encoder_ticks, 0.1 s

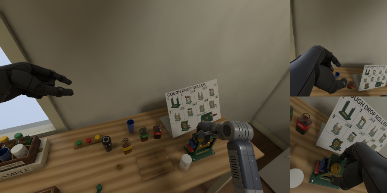R joints 43 24 -35 101 22 -83 -10, 512 -259 177, 0 0 -100, 99 16 0, 20, tips 15 22 124, 15 71 125, 6 43 74, -10 40 66, -21 39 59. L joints 70 83 -20 128 90 -98 100, 378 204 572, 41 -71 -57, -87 -50 0, 19, tips 15 -23 124, 15 -70 126, 6 -44 74, -10 -40 66, -21 -39 59. Torso joints 720. Base. Camera 119 4 753, 78 3 -63, 4 -100 0
2532,2318,1647,3198,2299,1098,1938,20,15,22,124,15,71,125,6,43,74,-10,40,66,-21,39,59,2848,2995,1816,3503,3071,929,3183,19,15,-23,124,15,-70,126,6,-44,74,-10,-40,66,-21,-39,59,720,0,0,2048

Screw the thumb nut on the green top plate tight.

2531,2317,1646,3192,2298,1104,1938,21,15,22,124,15,70,125,6,43,74,-10,40,65,-21,39,59,2848,2995,1816,3503,3071,929,3183,19,15,-23,125,15,-70,126,6,-43,74,-10,-40,65,-21,-40,59,720,0,0,2048
